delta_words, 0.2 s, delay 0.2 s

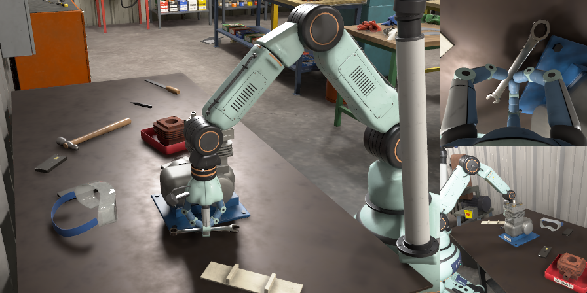R -40 689 1033, 0 100 1, -11 -1 99, 8, tips 0 -19 133, 7 5 132, -7 5 132. Base. Camera 711, 0 41 91, 100 0 0

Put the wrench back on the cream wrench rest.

R right 9 up 18 near 19 tipnear 1 cw 2 close 8t500503498i496498497m504497497 B500500500
